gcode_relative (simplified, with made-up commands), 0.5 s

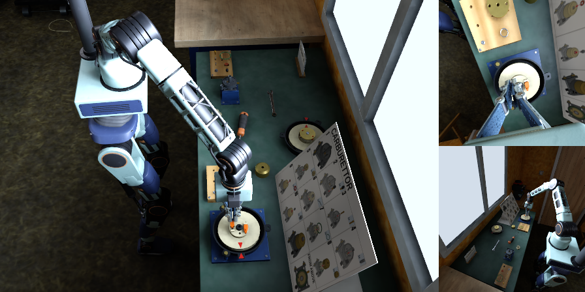R 340 -486 94, 1 0 -100, 100 -7 1, 2. Camera 252 -1069 1160, 6 62 -78, 99 -10 -1

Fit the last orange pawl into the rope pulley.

G91 G1 X-0.1 Y0.9 Z-12.0 A0.0 B0.0 C0.0 S0.0
